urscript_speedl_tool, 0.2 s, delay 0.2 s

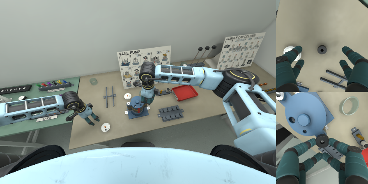R 68 500 266, 12 99 -6, 47 0 88, 23, tips 18 -19 131, 19 21 131, -19 6 127, -19 -6 127. L -307 600 198, 0 100 0, -66 0 75, 89, tips 18 53 131, 19 -52 131, -19 -52 131, -19 52 132. Base. Head 0 57. Camera 1449, 0 84 54, 100 0 0

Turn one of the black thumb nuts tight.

speedl(in_tool([0.010, -0.036, -0.001, 0.33, 0.01, 2.12]), a=5) # right
rq_move(236) # right
set_thumb([0.000, 0.000, 0.000]) # right
set_index([0.000, 0.000, 0.000]) # right
set_middle([0.000, 0.000, 0.000]) # right
set_ring([0.000, 0.000, 0.000]) # right
speedl(in_tool([0.000, 0.000, 0.000, 0.00, 0.00, 0.00]), a=5) # left
rq_move(52) # left
set_thumb([0.000, 0.000, 0.000]) # left
set_index([0.000, 0.000, 0.000]) # left
set_middle([0.000, 0.000, 0.000]) # left
set_ring([0.000, 0.000, 0.000]) # left
set_base([0.000, 0.000, 0.00])
set_head([0.00, 0.00])
